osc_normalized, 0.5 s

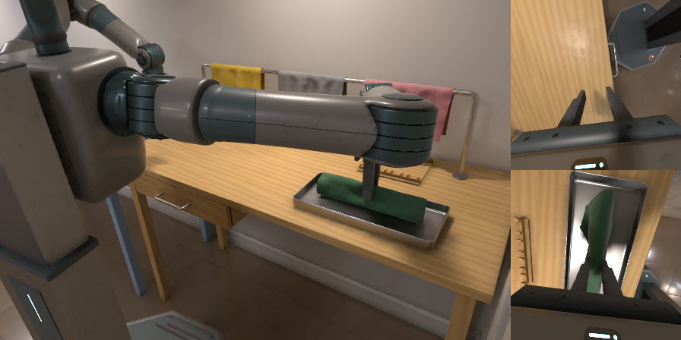R 447 -569 862, 0 0 -100, -99 13 0, 24. L 450 131 933, 0 0 -100, -99 17 0, 50. Base. Camera -428 -751 1419, 75 46 -48, 48 -87 -8

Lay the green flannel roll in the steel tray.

[0.053, -0.006, -0.074, 0.000, 0.000, 0.000, 0.69, 0.000, 0.000, 0.000, 0.000, 0.000, 0.000, 0.22, 0.000, 0.000, 0.000]
